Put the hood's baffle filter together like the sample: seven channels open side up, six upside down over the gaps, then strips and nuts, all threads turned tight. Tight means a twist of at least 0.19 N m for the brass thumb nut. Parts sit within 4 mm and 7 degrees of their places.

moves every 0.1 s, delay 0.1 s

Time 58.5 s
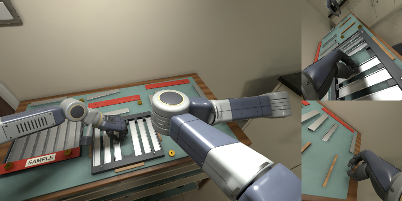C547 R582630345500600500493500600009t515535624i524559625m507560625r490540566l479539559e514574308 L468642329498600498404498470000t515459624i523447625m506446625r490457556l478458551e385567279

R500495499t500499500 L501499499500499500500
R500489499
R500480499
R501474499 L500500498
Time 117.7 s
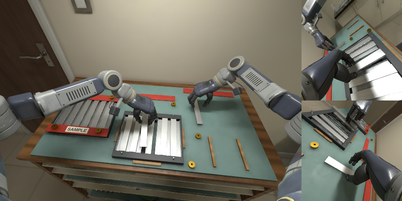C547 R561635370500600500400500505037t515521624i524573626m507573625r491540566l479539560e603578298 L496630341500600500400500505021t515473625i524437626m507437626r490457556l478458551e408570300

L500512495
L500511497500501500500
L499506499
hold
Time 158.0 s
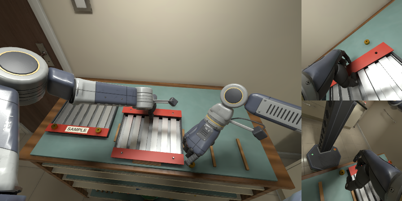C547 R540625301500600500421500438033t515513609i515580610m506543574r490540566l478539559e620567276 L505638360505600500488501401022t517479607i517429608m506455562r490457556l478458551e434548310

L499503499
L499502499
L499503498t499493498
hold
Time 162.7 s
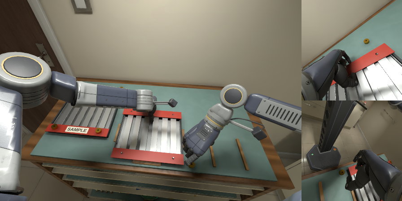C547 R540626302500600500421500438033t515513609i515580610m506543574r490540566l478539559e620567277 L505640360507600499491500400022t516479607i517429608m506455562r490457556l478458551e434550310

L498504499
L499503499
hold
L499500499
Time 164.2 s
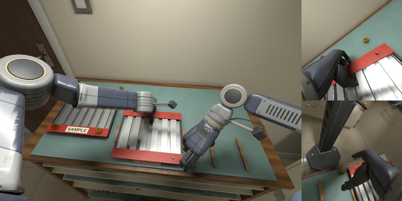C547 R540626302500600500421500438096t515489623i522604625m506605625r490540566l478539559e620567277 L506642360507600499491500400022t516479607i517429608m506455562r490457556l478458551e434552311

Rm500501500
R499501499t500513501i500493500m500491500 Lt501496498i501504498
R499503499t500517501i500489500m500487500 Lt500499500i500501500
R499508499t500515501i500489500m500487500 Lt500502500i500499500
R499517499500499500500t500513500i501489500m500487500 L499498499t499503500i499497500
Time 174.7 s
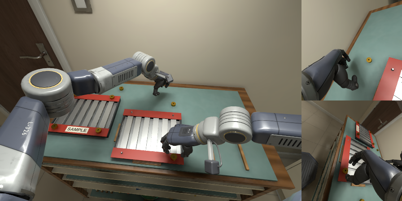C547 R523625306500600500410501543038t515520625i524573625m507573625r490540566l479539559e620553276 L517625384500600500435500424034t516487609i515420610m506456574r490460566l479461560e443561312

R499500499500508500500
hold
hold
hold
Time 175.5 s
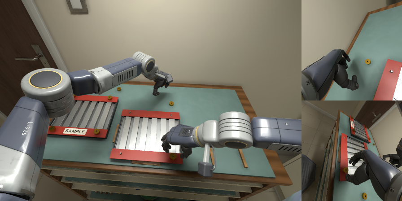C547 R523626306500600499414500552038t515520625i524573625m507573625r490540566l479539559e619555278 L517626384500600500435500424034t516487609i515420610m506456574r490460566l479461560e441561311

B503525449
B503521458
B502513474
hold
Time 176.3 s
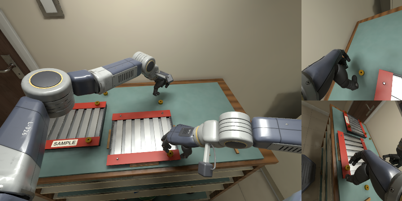C547 R523626306500600499414500552038t515520625i524573625m507573625r490540566l479539559e619555276 L517626384500600500435500424034t516487609i515420610m506456574r490460566l479461560e442561312

hold
hold
hold
hold
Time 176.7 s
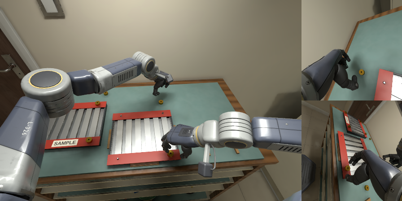C547 R523626306500600500414500552038t515520625i524573625m507573625r490540566l479539559e620555276 L517625384500600500435500424034t516487609i515420610m506456574r490460566l479461560e443561312

hold
Li500499501
Lt501503506i501494508m500500509
Lt502511512i502485513m499490530
Lt500519513i504479511m499462546
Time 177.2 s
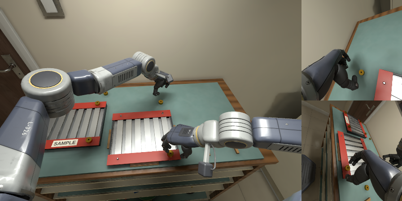C547 R523626306500600500414500552038t515520625i524573625m507573625r490540566l479539559e620555276 L517625384500600500435500424036t516488611i515418613m506457577r490460566l479461560e443561312

Lt497520507i507484505m500447538
Lt499513501i504493501m501456517
Lt499506499i504497500m501475502
Lm501487500
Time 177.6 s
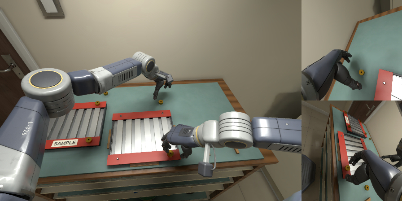C547 R523626306500600500414500552038t515520625i524573625m507573625r490540566l479539559e620555276 L517625384500600500435500424094t515510623i522395624m505407626r490460566l479461560e443561312

hold
Lm500496500
L499500499t500487502i500507502m500508500
L499502499t500482502i500512501m500512500
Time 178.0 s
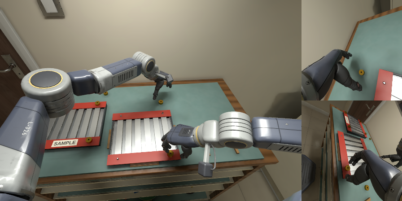C547 R523626306500600500414500552038t515520625i524573625m507573625r490540566l479539559e620555276 L517625384500600500435500424096t515512623i524394624m506394625r490460566l479461560e443561312

L499508499i500513501m500512500
L498516499t500489500i500510500m500512500
L498520499t500488500i500511500m500512500
L498517499t500487500i500510500m500512500
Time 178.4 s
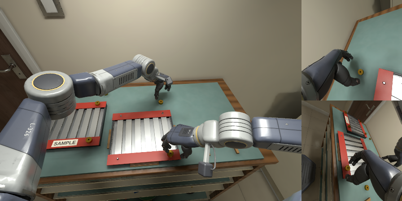C547 R523626306500600500414500552038t515520625i524573625m507573625r490540566l479539559e620555276 L517629384500600500435500424070t515494625i524409626m506409625r490460566l479461560e443564312

L498510499t500490500i500510500m500512500
L499504498t500498500i500511500m500505500
Lt500498500i500505500m500505500
Lt500501500m500501500
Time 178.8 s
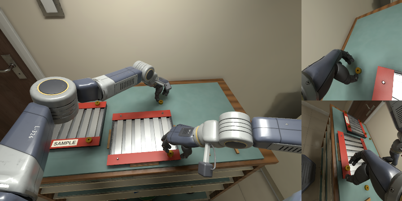C547 R523626306500600500414500552038t515520625i524573625m507573625r490540566l479539559e620555276 L517635384500600500435500424043t515481625i524423626m506423625r490460566l479461560e443567312

Lt501495499i500502499m500504499r500500499l500500499
L499501498t500498499m500501499l500501500
L498507497501501500500t500494499i500505499m500503499r500500499l500500499
L498513496t500499500i500500501m500500501r500500501l500500501
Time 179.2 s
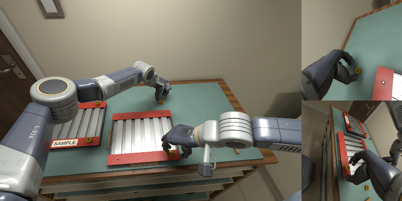C547 R523626306500600500414500552038t515520625i524573625m507573625r490540566l479539559e620555276 L517635384500600500435500424037t515479624i524426625m506426625r490460566l479461559e443567312

L498516497500500500500t500496500i500501500m500502500r500500499l500499499
L499514499t500503500i500499500m500500501r500500501l500500501e505507499
L499510499
L499506498m500499500
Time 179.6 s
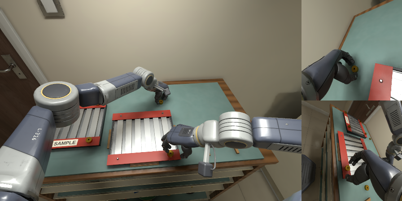C547 R523626306500600500414500552038t515520625i524573625m507573625r490540566l479539559e620555276 L516642384500600500434500425033t515476624i524428625m506428625r490460566l478461559e444570312

hold
hold
R501499503500503500500 Lt500498500i500502500m500502500
R505499508500507500500 Lt500496500i500504500m500505500
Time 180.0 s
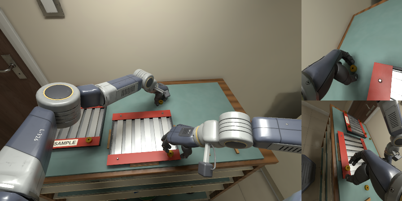C547 R523626306500600500414500552038t515520625i524573625m507573625r490540566l479539559e620555276 L516643384500600500434500425038t515480624i524427625m506427625r490460567l478461560e444571312

R511500517500514500500 Li500504500
R516500525500521500500 Lt500497500i500504500m500505500
R521499533501526500500 Lt500497500i500504500m500505500
R524500538501530500500e500511500 Li500504500m500505500
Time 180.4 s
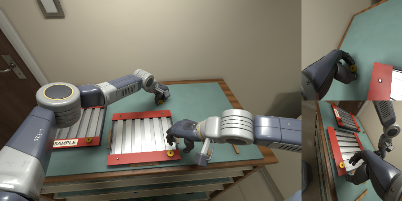C547 R528626313500600499427500568038t515520625i524573625m507573625r490540566l479539559e621558274 L516643384500600500434500425029t515476624i524432625m506432625r490460567l478461560e444571312

R526502541500533500500 L499499499t500497500i500504500m500505500
R525505541500533499500 Lt500497500i500504500m500505500
R522513535501528499500 Lt500497500i500504500m500505500
R518520528501523499500 Lt500502500i500505500m501500500
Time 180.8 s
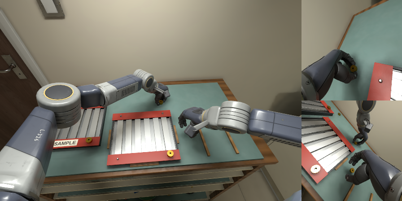C547 R539627331500600499466501594038t515520625i524573625m507573625r490540566l479539559e621564275 L516644384500600500434500425020t515473624i524437625m506438625r490460567l478461560e444571312

R512519519500516500500e492516511 L499494498t500499500i500501500m500501500
R506513511500510500500 L499488498t500493498i499501499m500503498r500500498l501500499
R502505505 L499478497500501500500t501487498i499502499m499505498r500500497l501500497
R500501500501501499500 L499469493500502500500t501491498m500504498r500500497
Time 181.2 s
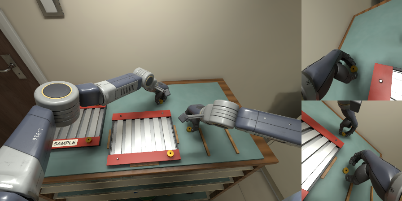C547 R546634340499600499492501600038t515520625i524573625m507573625r490540566l479539559e618571279 L516641384500600500434500425019t515473624i524438625m506440625r490460566l478461560e443570312

L499466485500504500500t500491498i500504498m500504498r500500497l501499497e485478499
L499468475500507500500i499505498m500505498r500500497l501499497e481477498
L500477466500511500500t500490497i499506498m500506498r500500497e477485496
L500487461500512500500t500489497i499507499r500500497l500500498e477490495
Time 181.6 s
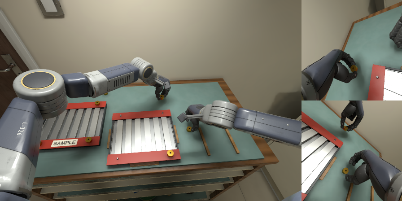C547 R546635341500600500493500600038t515520625i524573625m507573625r490540566l479539559e618572279 L516628378500600501430500429017t516471624i524438625m506440625r490460562l479460556e437560312

L500495464499511500500t500487497m499507498r500499497l500500498e481495495
L500498471499509499500i499507498m499507497l500500498
L500499481499506499500t501486496r500499497l500499498
L500501490500503500500
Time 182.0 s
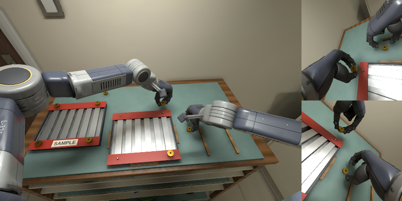C547 R546635341500600500493500600038t515520625i524573625m507573625r490540566l479539559e618572279 L517624363500600500419500441017t515471624i524439626m506441625r490459559l479460553e428557310

L500504496r500499498
L499506498500501500500
Li499507498r499499499l500499499
hold
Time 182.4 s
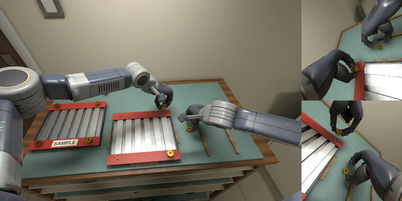C547 R546635341500600500493500600038t515520625i524573625m507573625r490540566l479539559e618572279 L517626361500600500417500444016t515471624i524439625m506441625r490458556l478459551e427558310

hold
R499505498 L500507499
R498512497 L500515500
R498516498 L500518500
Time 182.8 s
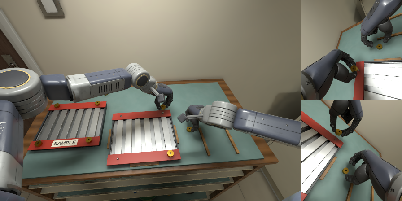C547 R546636341500600500493500600038t515520625i524573625m507573625r490540566l479539559e618572279 L517627361500600500417500444016t515471624i524439625m506441625r489458556l478458551e427559310

R499515499 L500516500e506508502
R499511499 L500511499
R500507498 L499505499
R499503498 L499503499
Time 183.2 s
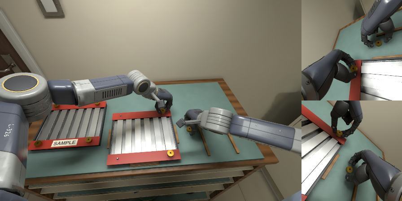C547 R546642340500600500493500600038t515520625i524573625m507573625r490540566l479539559e617577278 L517634361500600500417500444016t515471624i524439625m506441625r489458556l478458551e429563310

R499500499 L499503499
hold
Lt500486496m500506498r500499500
hold
hold
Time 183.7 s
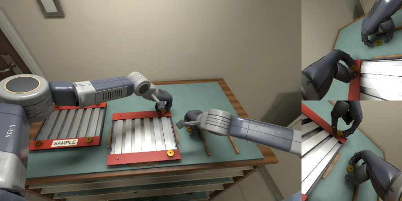C547 R546643340500600500493500600038t515520625i524573625m507573625r490540566l479539559e617578279 L517635361500600500417500444016t516471624i524439625m506441625r490457556l478458551e429563310

Rt500506500i500495500m500495500 Lt500493498i499504499m500503499
Lt500501500i500501500m500501500r500501500
Rt500505500i500495500m500495500 Lt500501500i500499500m500499500
Rt500505500i500495500m500495500 Lt500502500i500497500m500497500
Rt500505500i500495500m500495500 Lt500503500i500496500m500496500
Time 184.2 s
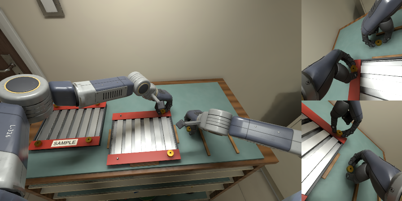C547 R546643340500600500493500600026t515526625i524567625m507568625r490540566l479539559e617578278 L517635361500600500417500444020t516473624i524437626m506440625r490458556l478458551e429563310

Rt500505500i500495500m500495500 Lt500507500i500491500m500489500r500501502l500501501
Rt500505500i500495500m500495500 Li500491500m500489500r500501506l501502505
Rt500502499i500499499m500499499 Lt500503500r500500505l500501504
Rt500508498i499497499m499497499r500500499l500500499 Lr500501503l501502504
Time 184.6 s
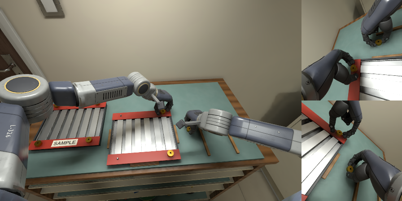C547 R546643340500600500493500600018t515529625i524563626m507563626r490540566l479539559e617578278 L517636361500600500417500444036t515479624i524428626m506428625r490459560l478460554e429564310

Rt501513496i499495498m499495498r500500497l501500497 Lr500500502l501501504
Rt501515495i499493498m500493497 Lr500500502l501501504
Rm500493497r500500497l501501497 Lr500500502
Ri498492498m500492497r500500497 Lr500500502
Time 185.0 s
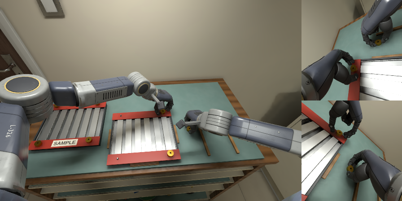C547 R546643340500600500493500600016t515532624i524563625m506563625r490540563l479539557e617578278 L517636361500600500417500444038t515479624i524427626m506427625r490459563l479461559e429564310

Rl500500498 L499498499r500500502
Rr500500497l500500498 L499495499
L499491498r500501501
Rt501514496m500493497r500501497l500501498 L499489498
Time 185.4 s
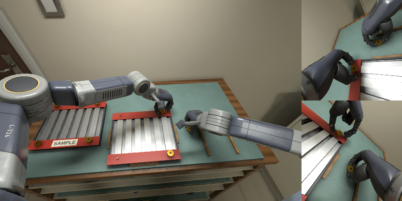C547 R546643340500600500493500600016t515531624i524562625m506563625r490540559l479540554e617578278 L517634361500600500417500444038t515479624i524427626m506427625r490459565l479461559e429563310

L499489499
R499497499 L496492501500498500500
R499492499r499501499l500501499 L491496503500496500500
R498483498e500487504 L481499508500493500500
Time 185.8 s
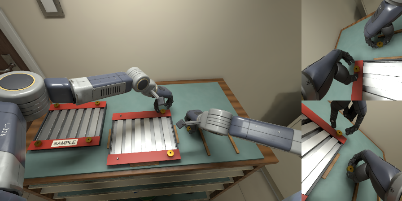C547 R546642340500600500493500600016t515531624i524562625m506563625r490541557l479541552e617577278 L516631362500600500418500443038t515479624i524427626m506427625r490460566l479461559e428561310

R495473497500499500500e501481505 L470500513500489500500
R488467494500498500500r500501499l500501499e498481509 L460500519500485500500
R478467489500496500500e494483515 L453499523500483500500e482493494
R466474484500493500500e487488523 L448499525500481500500e484492494
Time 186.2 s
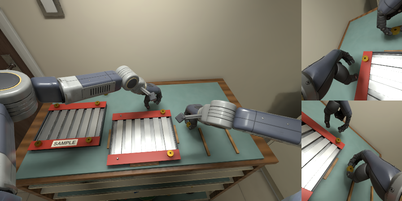C547 R542631339500600500491500600016t515531624i524562625m506563625r490542556l478542551e618571280 L502631369500600500430500428038t515479624i524427626m506427625r490460566l479461559e422559308

R456483479500491500500e479495531 L447499526500480500500e484494493
R449491475500490500500e471501537 L447500525500480500500e487497494
R446497474500489500500e464504540 L447499526500480500500e489498495
R444499473500489500500e457506540 L448499526500480501500e494499496
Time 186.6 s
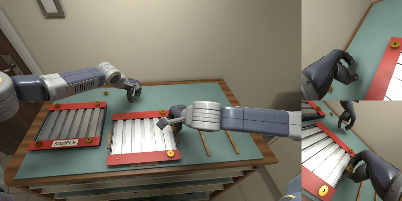C547 R523625330500600500477500597016t515531624i524562625m506563625r490542556l478542551e609568293 L479631381500600500455500411038t515479624i524427626m506427625r490460566l479461559e415556305

R444499473500489500500e451507538 L448499525500480501500e496501498
R445500473500489500500e447506534 L449499525501480500500e497505500
R445500473500489500500e444505529 L449499525501480500500e500506501
R445499473500489501500e443504523 L453501523500482500500e504507503
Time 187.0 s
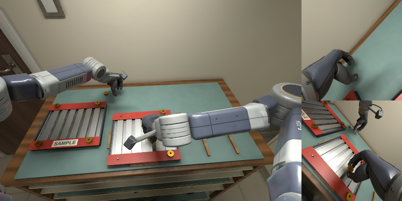C547 R498625319500600500461500592016t515531624i524562625m506563625r490542556l478542551e589570310 L457631393501600500484500401038t515479624i524427626m506427625r490460566l479461559e412556303

R447499473500489501500e445503517 L460503519500485500500
R453500476500490500500e450504511 L471506514500488501500
R462500481500492500500e460503506 L482508508500492501500
R475499486500495501500e475500503 L491507504501496501500
